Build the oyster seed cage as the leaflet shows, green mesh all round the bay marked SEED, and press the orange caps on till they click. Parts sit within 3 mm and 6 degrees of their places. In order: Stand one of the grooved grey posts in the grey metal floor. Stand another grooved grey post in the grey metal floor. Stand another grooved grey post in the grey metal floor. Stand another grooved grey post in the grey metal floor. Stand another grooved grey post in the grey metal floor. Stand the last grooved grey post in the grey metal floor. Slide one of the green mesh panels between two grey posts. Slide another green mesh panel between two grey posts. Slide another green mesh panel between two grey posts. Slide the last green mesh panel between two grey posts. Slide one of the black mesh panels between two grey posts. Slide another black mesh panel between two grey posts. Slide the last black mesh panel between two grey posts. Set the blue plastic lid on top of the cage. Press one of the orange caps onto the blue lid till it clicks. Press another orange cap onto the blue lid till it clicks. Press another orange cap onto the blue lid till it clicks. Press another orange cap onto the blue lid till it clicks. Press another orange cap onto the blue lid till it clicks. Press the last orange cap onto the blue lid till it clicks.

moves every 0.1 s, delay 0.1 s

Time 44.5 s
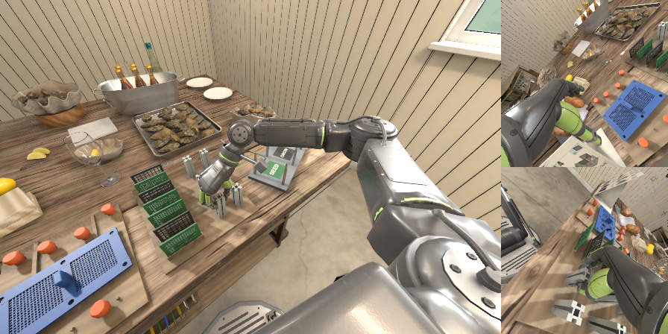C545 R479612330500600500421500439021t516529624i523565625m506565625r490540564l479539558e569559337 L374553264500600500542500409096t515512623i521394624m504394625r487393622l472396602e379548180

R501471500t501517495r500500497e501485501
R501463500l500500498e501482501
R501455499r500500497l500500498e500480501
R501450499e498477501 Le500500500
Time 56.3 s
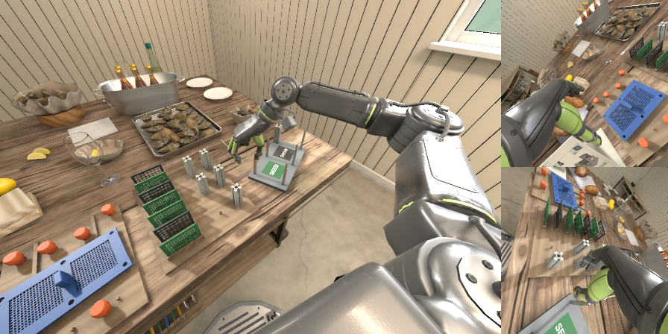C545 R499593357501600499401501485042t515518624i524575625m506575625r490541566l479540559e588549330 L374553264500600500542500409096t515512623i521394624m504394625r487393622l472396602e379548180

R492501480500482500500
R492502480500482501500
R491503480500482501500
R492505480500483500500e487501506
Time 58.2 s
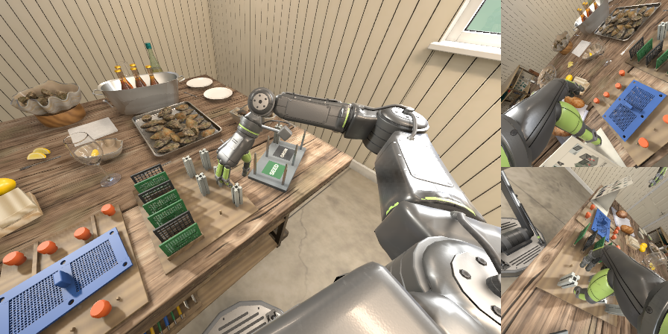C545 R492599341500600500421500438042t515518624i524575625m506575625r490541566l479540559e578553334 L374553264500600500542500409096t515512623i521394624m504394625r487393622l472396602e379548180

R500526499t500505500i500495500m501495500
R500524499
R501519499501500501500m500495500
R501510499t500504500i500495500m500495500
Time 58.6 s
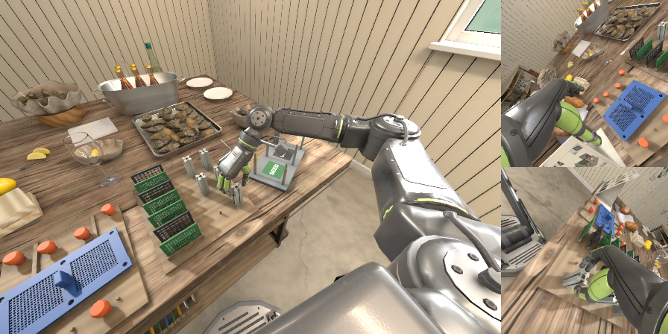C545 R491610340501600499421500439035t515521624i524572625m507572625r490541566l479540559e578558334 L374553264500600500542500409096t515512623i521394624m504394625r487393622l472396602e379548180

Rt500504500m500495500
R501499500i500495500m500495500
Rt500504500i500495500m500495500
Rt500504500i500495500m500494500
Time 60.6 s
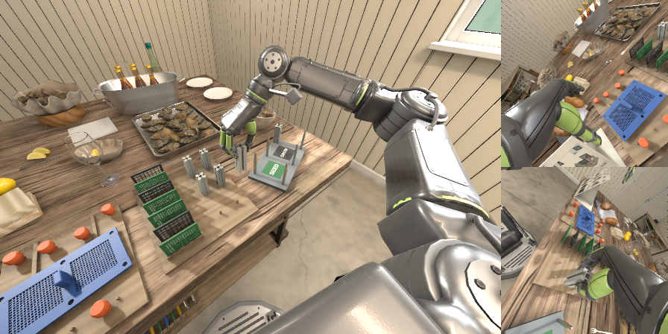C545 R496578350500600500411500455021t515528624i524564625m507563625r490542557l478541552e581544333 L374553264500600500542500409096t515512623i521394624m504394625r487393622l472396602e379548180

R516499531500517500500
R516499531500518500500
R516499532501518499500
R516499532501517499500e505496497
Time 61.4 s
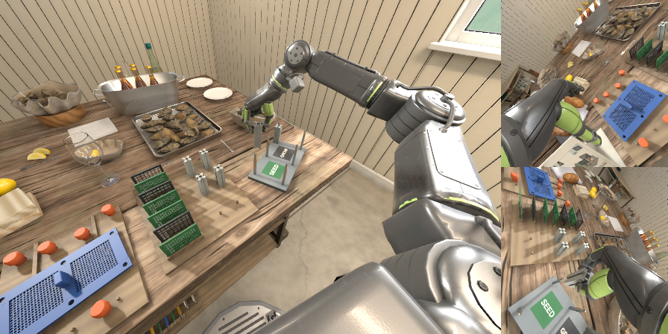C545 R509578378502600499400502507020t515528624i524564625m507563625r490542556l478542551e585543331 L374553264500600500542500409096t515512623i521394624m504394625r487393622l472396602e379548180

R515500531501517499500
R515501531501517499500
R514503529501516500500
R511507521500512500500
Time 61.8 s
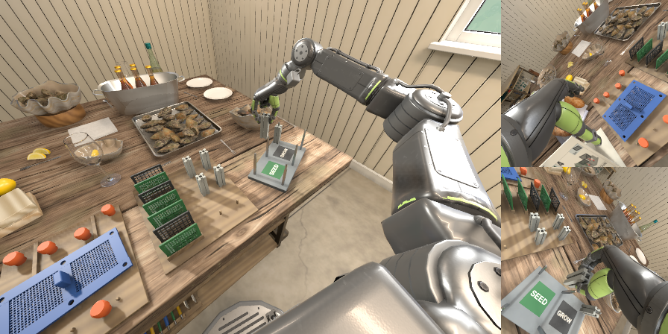C545 R515579393502600499406502533020t515528624i524564625m507563625r490542556l478542551e584543331 L374553264500600500542500409096t515512623i521394624m504394625r487393622l472396602e379548180

R507508513500508500500
R503504506501504500500
hold
R501499499
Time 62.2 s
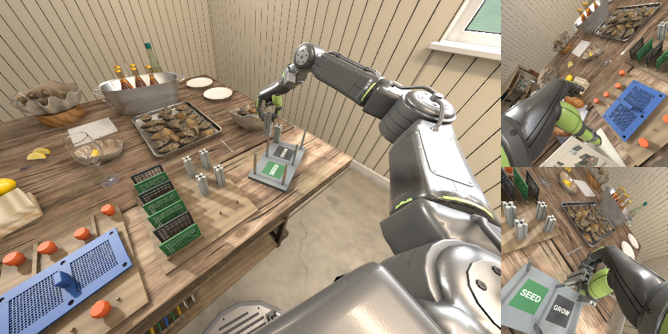C545 R518582400502600499411502546020t515528624i524564625m507563625r490542556l478542551e583544332 L374553264500600500542500409096t515512623i521394624m504394625r487393622l472396602e379548180

hold
hold
hold
R500498498
hold
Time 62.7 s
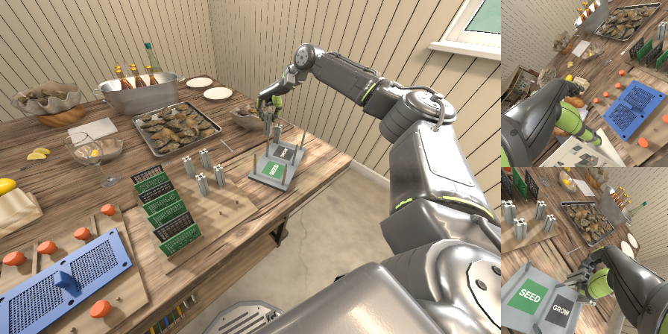C545 R518582400502600499411502546020t515528624i524564625m507563625r490542556l478542551e583544332 L374553264500600500542500409096t515512623i521394624m504394625r487393622l472396602e379548180

hold
hold
R503502500
R505507501499500500500
R504512500
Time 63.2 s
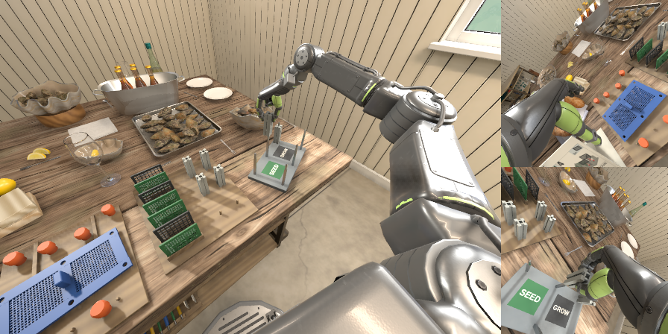C545 R518582400502600499411502546020t515528624i524564625m507563625r490542556l478542551e583544332 L374553264500600500542500409096t515512623i521394624m504394625r487393622l472396602e379548180

R501514499
R501516499e503503498
R500517499
R500521499
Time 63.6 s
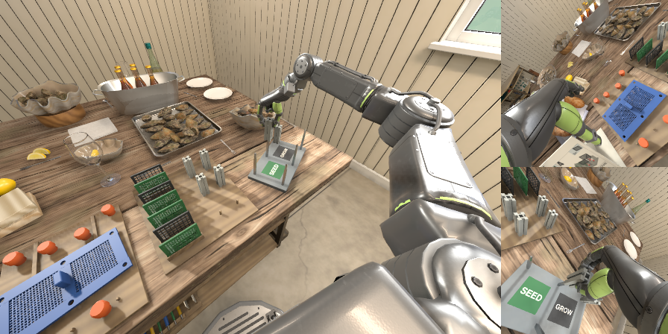C545 R519589400502600498411503546020t515528624i524564625m507563625r490542556l478542551e584546332 L374553264500600500542500409096t515512623i521394624m504394625r487393622l472396602e379548180

R500527498
R500530499
R500529499
R500525498
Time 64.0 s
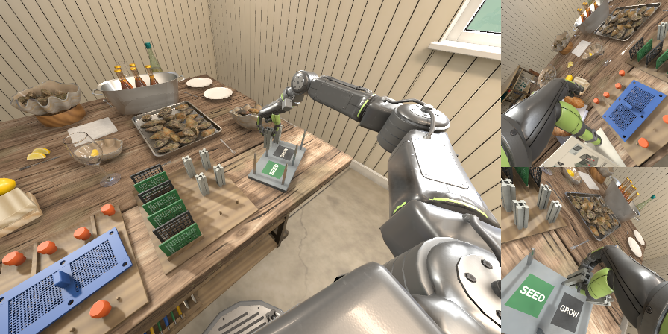C545 R519600400502600498411503546020t515528624i524563625m507563625r490542556l478542551e584550332 L374553264500600500542500409096t515512623i521394624m504394625r487393622l472396602e379548180

R499520498
R499515498
R500510498
R499504498
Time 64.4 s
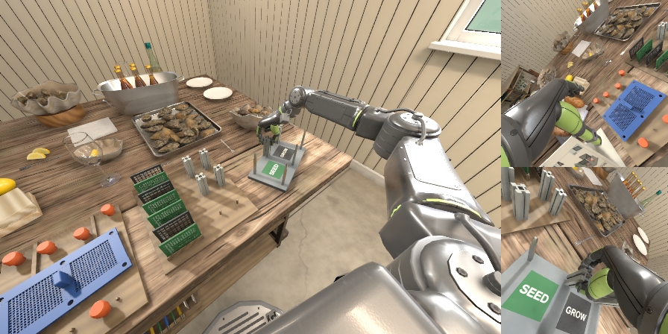C545 R519610400502600498411503546020t514528624i524563625m507563625r490542556l478542551e584554331 L374553264500600500542500409096t515512623i521394624m504394625r487393622l472396602e379548180

hold
R499499498
hold
Rt502515496i499493498m499493498r500501500
R499498498t501505499i500498499m500498499
R499497498t500499500i500501500m500501500r500499500
R499496498t500497500i500503500m500503500r500499500
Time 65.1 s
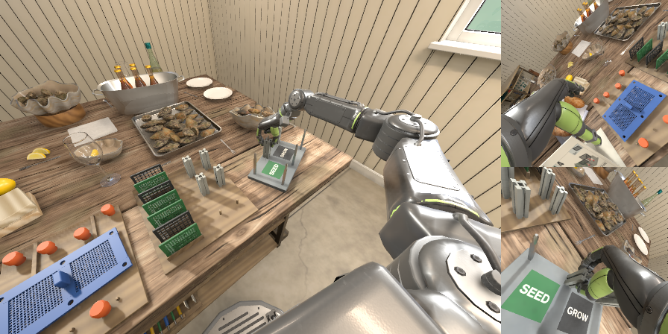C545 R519611400502600498411503546022t514527624i524564625m506564625r490543556l478542551e584555332 L374553264500600500542500409096t515512623i521394624m504394625r487393622l472396602e379548180

R500493498t500495500i500505500m500505500
R500487499t501491500i500511500m500511500r500499504l500499504e500492501
R501480499i500509500m500509500l500499503
R500469498t501496500r500499508l501498506
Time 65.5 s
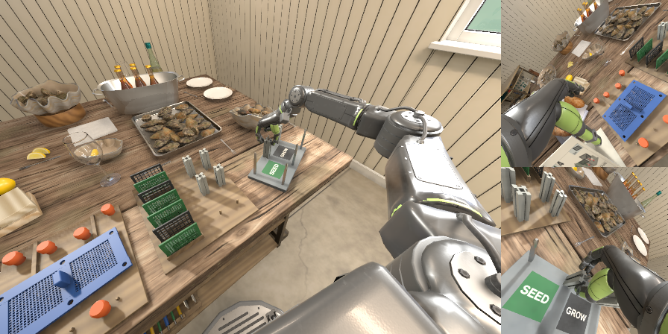C545 R519607399502600498411503546036t514520624i524572625m507572625r490541558l478541552e584553332 L374552264500600500542500409096t515512623i521394624m504394625r487393622l472396602e379548180

R497461496500501500500l500500503
R490465491500503500500i499500500l500500503
R482475484501504500500r500500502l500500502
R472486476501506500500
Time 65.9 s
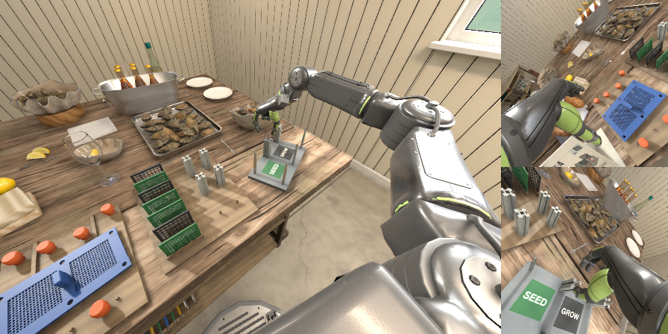C545 R516593397502600498412503548042t515518624i524575625m506575625r490540565l478540557e585547331 L374552264500600500542500409096t515512623i521394624m504394625r487393622l472396602e379548180

R464494470500508500500r500500501l501499502e498488500
R461498467500509501500
R460499466501509501500
R460500466501509501500l500500501
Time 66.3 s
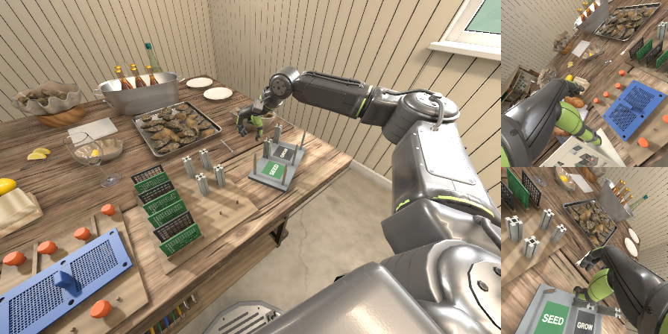C545 R500592384502600499419502558042t515518624i523575625m506575625r490540566l479539559e584544332 L374553264500600500542500409096t515512623i521394624m504394625r487393622l472396602e379548180

R460498466500509501500
R460499466500509501500
R461499466500509501500e472490508
R461500467500509501500
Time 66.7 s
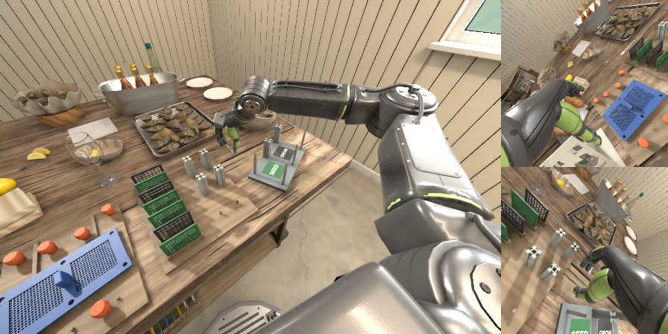C545 R482592369501600499427501569042t515518624i523575625m506575625r490540566l479539560e575541335 L374553264500600500542500409096t515512623i521394624m504394625r487393622l472396602e379548180

R463500468501508501500
R466504471500508501500
R471508475500507501500
R480511483500504501500
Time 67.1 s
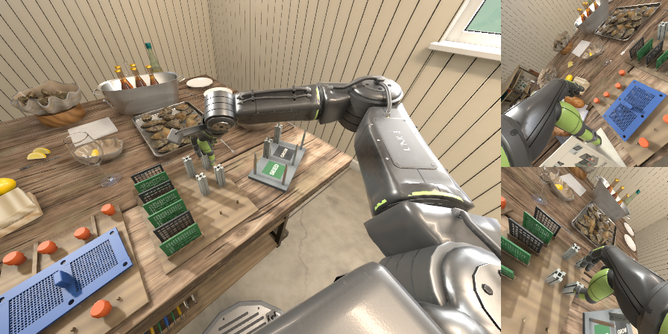C545 R466593356501600500436501577042t515518624i523575625m506575625r490540566l479539560e560539338 L374553264500600500542500409096t515512623i521394624m504394625r487393622l472396602e379548180

R490512490500502501500e485501501
R497508495e492500500
hold
hold
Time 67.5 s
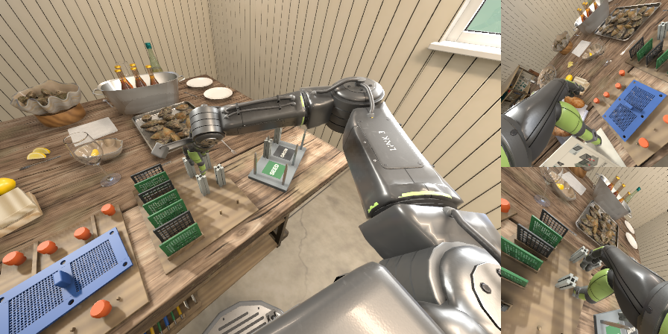C545 R462597352500600500439500579042t515518624i523575625m506575625r490540566l479539560e553539339 L374553264500600500542500409096t515512623i521394624m504394625r487393622l472396602e379548180

hold
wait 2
R502499501
hold
R502499500
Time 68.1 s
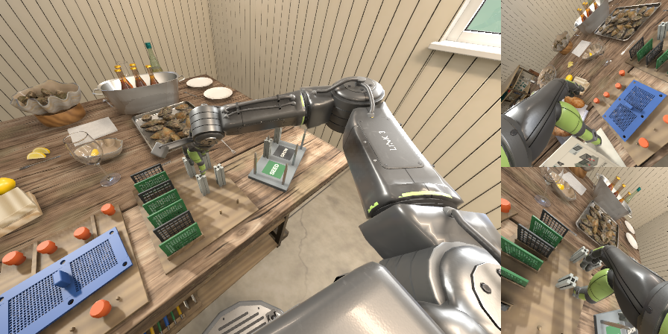C545 R462597352500600500439500579042t515518624i523575625m506575625r490540566l479539560e553539339 L374553264500600500542500409096t515512623i521394624m504394625r487393622l472396602e379548180

hold
hold
R500509498500501500500
R500518498
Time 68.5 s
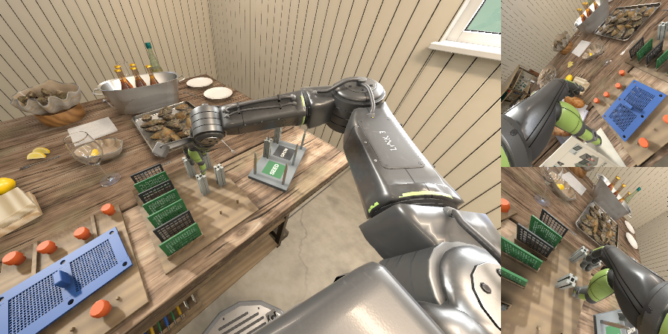C545 R462597352500600500439500579042t515518624i523575625m506575625r490540566l479539560e553539339 L374553264500600500542500409096t515512623i521394624m504394625r487393622l472396602e379548180

R500525498
R500526499t500505500i500496500m500495500
R501524499
R501519499i500496500m500495500
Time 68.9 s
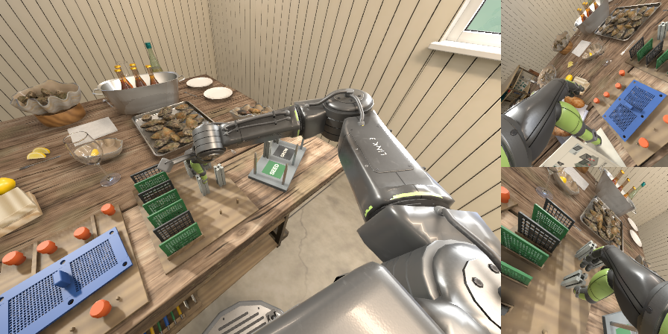C545 R461609351501600500439501579038t515520624i523573625m506573625r490540566l479539560e552545339 L374553264500600500542500409096t515512623i521394624m504394625r487393622l472396602e379548180

R501510500t500504500i500496500m500495500
R501503500t500504500i500496500m500495500
Ri500496500m500495500
Rt500504500i500496500m500495500
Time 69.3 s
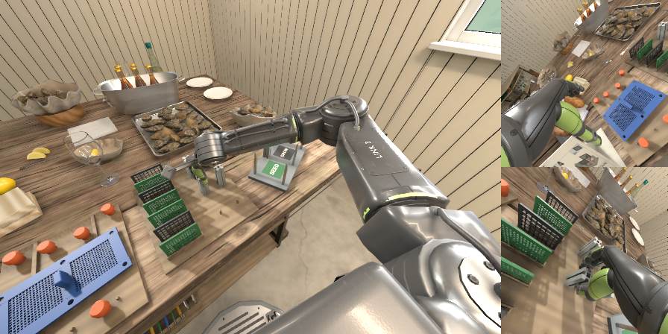C545 R461613351500600500439500579028t515525624i523568625m506567625r490540566l479539560e551548339 L374553264500600500542500409096t515512623i521394624m504394625r487393622l472396602e379548180

Rt500504500i500496500m500495500
Rt500504500i500496500m500499500
Rt500501500i500501500m500498499
R502498499t500508498i500498499m500495498r500500499l500500499
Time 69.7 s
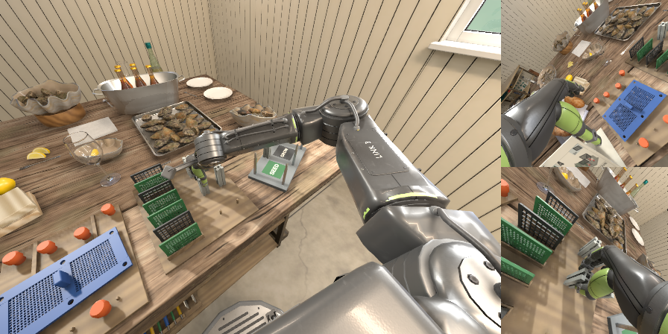C545 R461613351500600500439500579023t515527625i524565625m506565626r490540566l479539560e551548339 L374553264500600500542500409096t515512623i521394624m504394625r487393622l472396602e379548180

R502491499t501516495i499494498m499491496r500500497l501500497
R501482500t501521493i499491497m499489495e502489500
R501473500t501519494r500500497e501483499 Le501498498
R501465500i499490497m500489496r500500497l501500498e501479498
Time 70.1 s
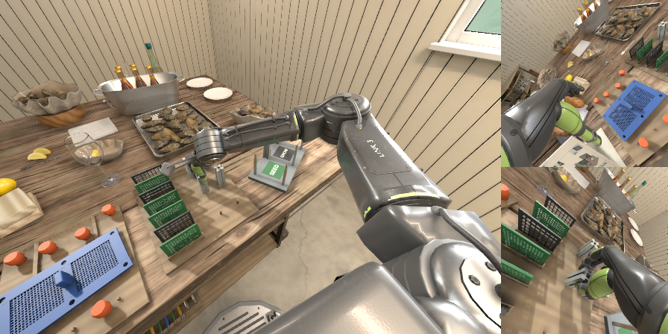C545 R461607351500600500439500579020t516529624i523565625m506564625r490540563l479539557e552545339 L374554264500600500542500409096t515512623i521394624m504394625r487393622l472396602e379549180

R502459499l500500498e501478497
R501450499r500500497l500500498
R503451500i499491498r500500497l500500498
R506457502500499500500
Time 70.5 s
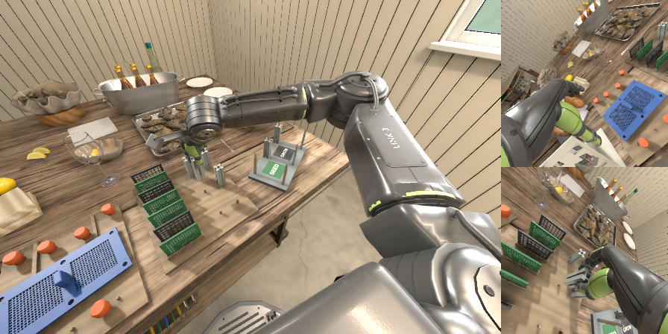C545 R461589351500600500439500579020t516529624i524565625m507564625r491540560l479539555e553537338 L374553264500600500542500409096t515512623i521394624m504394625r487393622l472396602e379548180

R513467506500497500500t501519494r500501497l500501498
R522478510500494500500
R533489515499491499500e535501496
R542496520499489499500r499501499l500501499e541506494
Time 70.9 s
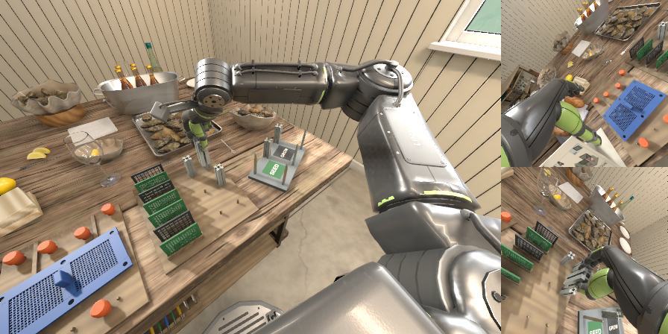C545 R468577355500600500434500575020t516529624i524565625m507564625r491541557l479540553e560532337 L374553264500600500542500409096t515512623i521394624m504394625r487393622l472396602e379548180

R546499522499487499500e544509491
R546500521499487499500e542511489
R544499520500488499500r500502499l500501499e537510488
R542500520500488499500
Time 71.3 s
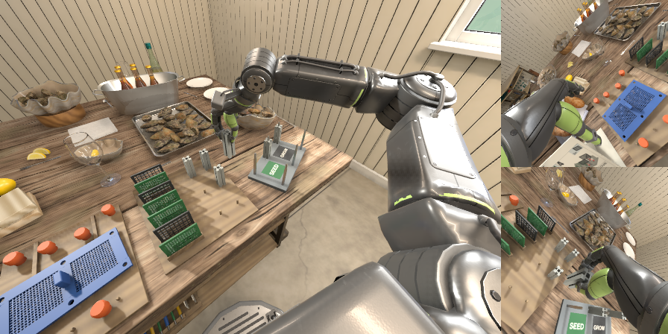C545 R487577364501600499421502561020t516529624i524565625m507564625r490542557l478541552e577536333 L374553264500600500542500409096t515512623i521394624m504394625r487393622l472396602e379548180

R539503518499489499500
R535505516499490500500
R526506512500492500500
R517508508500495499500
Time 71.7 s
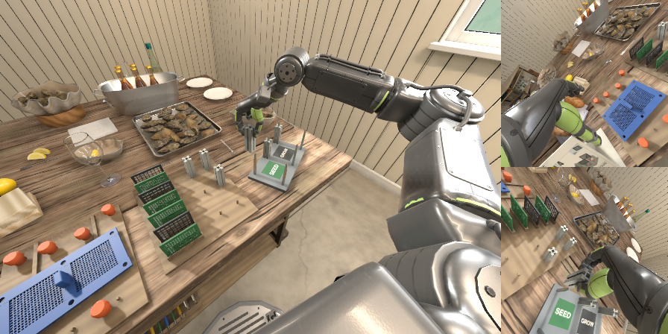C545 R503579372502600498412502548020t516529624i524565625m507564625r490543556l478542551e589540329 L374553264500600500542500409096t515512623i521394624m504394625r487393622l472396602e379548180

R507505503
R502501500
hold
hold
hold
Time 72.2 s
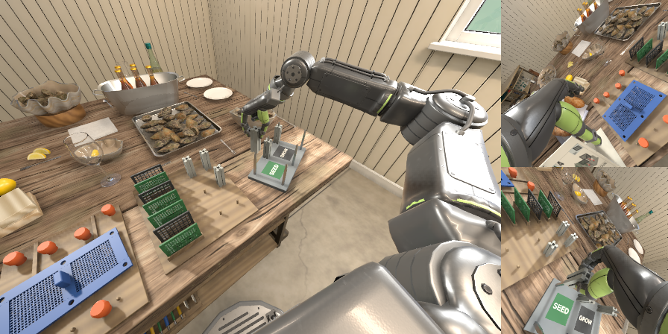C545 R506581373502600499411503546020t516529624i524565625m507564625r490543556l478542551e591542328 L374553264500600500542500409096t515512623i521394624m504394625r487393622l472396602e379548180

hold
R500499499
R499499499
hold
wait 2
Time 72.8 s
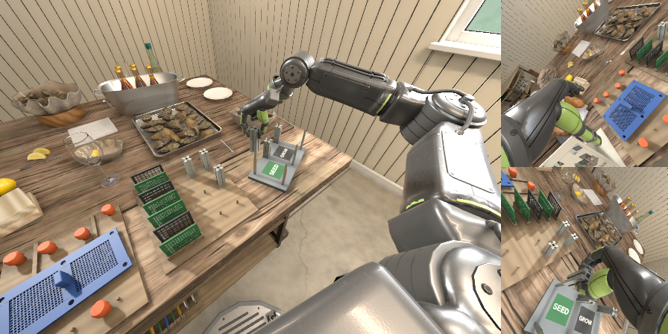C545 R505581373502600499411503546020t516529624i524565625m507564625r490543556l478542551e591542328 L374553264500600500542500409096t515512623i521394624m504394625r487393622l472396602e379548180

R502503500501499502500
R503509501501497502500
R503513500501498501500
R502515500
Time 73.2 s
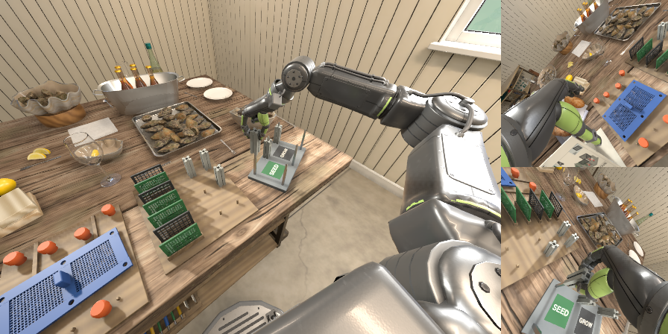C545 R506584373501600500410501543020t516529624i524565625m507564625r490543556l478542551e592543327 L374553264500600500542500409096t515512623i521394624m504394625r487393622l472396602e379548180

R501516499
R500518499
R500522499e502505499
R501527499e502506499
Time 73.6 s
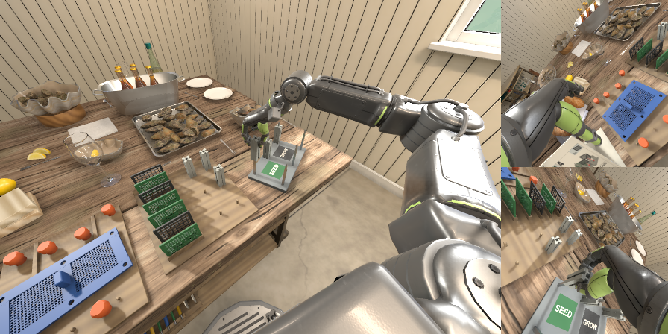C545 R506592373500600500410500544020t516529624i524565625m507564625r490543556l478542551e593546327 L374553264500600500542500409096t515512623i521394624m504394625r487393622l472396602e379548180

R501530499e501509500
R500531499e500510500
R500527499e498507501
R500522498e498507501
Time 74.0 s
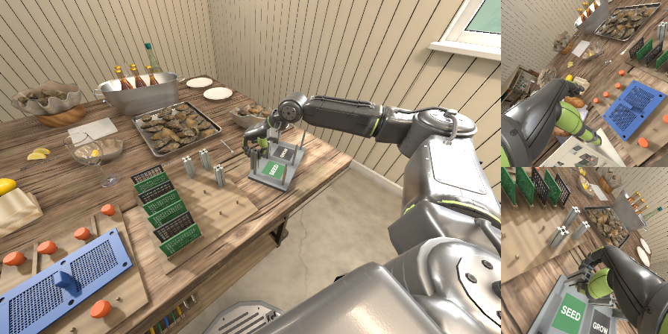C545 R506605373501600500410501544020t515529624i524565625m507564625r490543556l478542551e593550327 L374553264500600500542500409096t515512623i521394624m504394625r487393622l472396602e379548180

R500515498500499501500
R500511498
R500505499500500500500
hold
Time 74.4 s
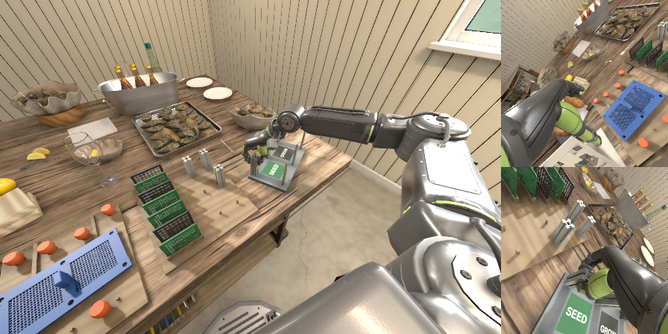C545 R506611373500600500410500543020t515529624i524565625m507564626r490543556l478542551e593552327 L374553264500600500542500409096t515512623i521394624m504394625r487393622l472396602e379548180

hold
Rt502514496i499493498m499492497
R500497499t501505499i500498499m500497499
R500496498t500499500i500501500m500501500
R500494499t500497500i500503500m500503500
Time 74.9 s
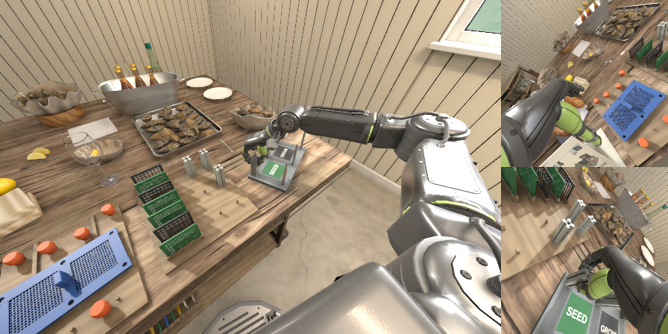C545 R506611373500600500410500543022t514528624i524565625m506564626r490543556l478542551e592552327 L374553264500600500542500409096t515512623i521394624m504394625r487393622l472396602e379548180

R500488499t500496500i500505500m500505500
R500481499t501491500i500511500m500511499r500498504l501498502
R500472499i500508500m500509500r500499503l500499503
R498464499500502500500t501495500r500498507l501498506
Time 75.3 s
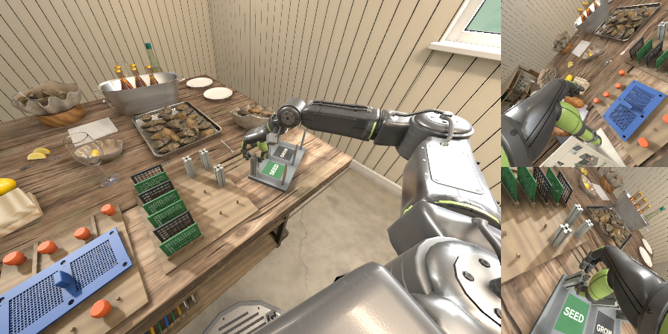C545 R506605373500600500410500543036t515521624i524573625m507572625r490542558l478541552e593551327 L374553264500600500542500409096t515512623i521394624m504394625r487393622l472396602e379548180

R491466496500505500500t500499500m500501500r500500504l500499503
R483473493500507500500r500499503
R473484490500511500500r500500502l500500502e483486509
R465492488500515501500e477489512
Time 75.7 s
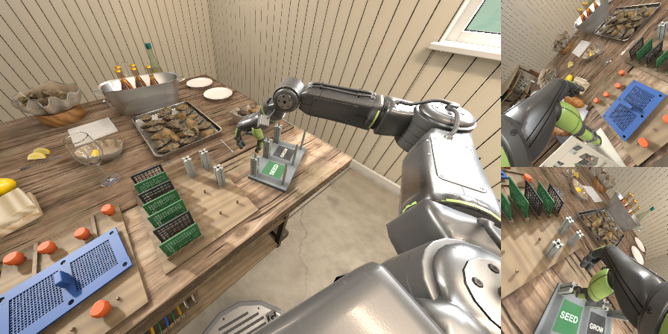C545 R500592371500600500414500551042t515518624i524575625m506575625r490541562l478540556e591547328 L374553264500600500542500409096t515512623i521394624m504394625r487393622l472396602e379548180

R461498486501517501500r500500502e470491514
R461501485501517500500r500500502l500500502
R463505486500516500500
R467508488500514501500r500499501
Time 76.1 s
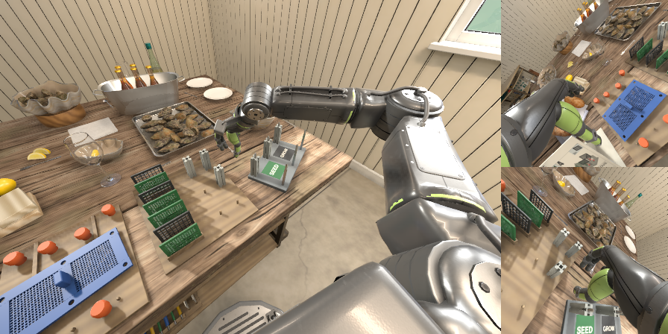C545 R483593365501600500429500570042t515519624i524575625m506575625r490541565l478540559e578542334 L374553264500600500542500409096t515512623i521394624m504394625r487393622l472396602e379548180

R479512492500510501500r500499501
R490512495500506501500
R497507498l501499500
hold
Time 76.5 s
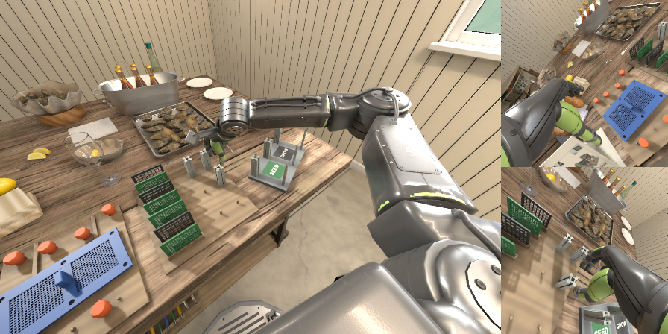C545 R475598362500600500439500579042t515519624i524575625m506575625r490540566l478540559e567544337 L374553264500600500542500409096t515512623i521394624m504394625r487393622l472396602e379548180

hold
R501499499
R501501499
R501508499
R501517499
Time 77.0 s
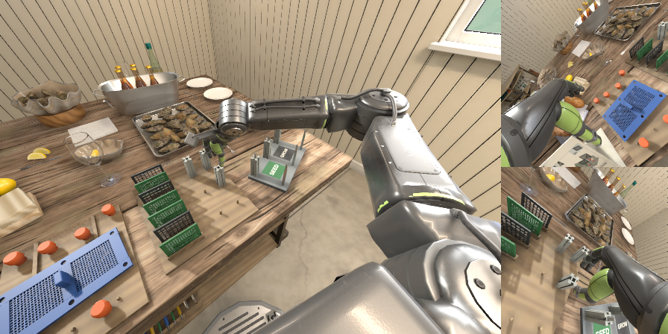C545 R474599362500600500439500579042t515519624i524575625m506575625r490540566l479539559e566544338 L374553264500600500542500409096t515512623i521394624m504394625r487393622l472396602e379548180

R501523499
R501526500t500505500i500496500m500495500e497511501
R501524500e498510501
R501519500t500505500i500496500m500495500e498507501
